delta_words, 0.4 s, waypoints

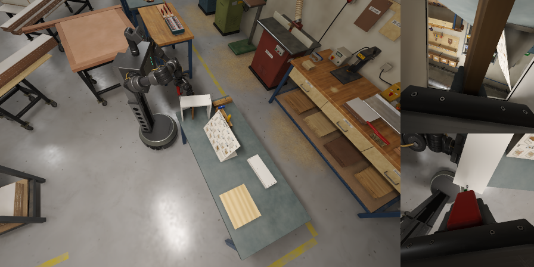R -146 1150 1071, -1 100 0, 68 0 -74, 42. L -32 1439 1080, 13 0 -99, 99 0 13, 16. Base. Camera 1575, 3 88 48, 100 -4 0

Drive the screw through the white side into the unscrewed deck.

R down 6 near 1 cw 2 close 10 L up 2 away 1 ccw 1 tipright 1 close 16 B500500500
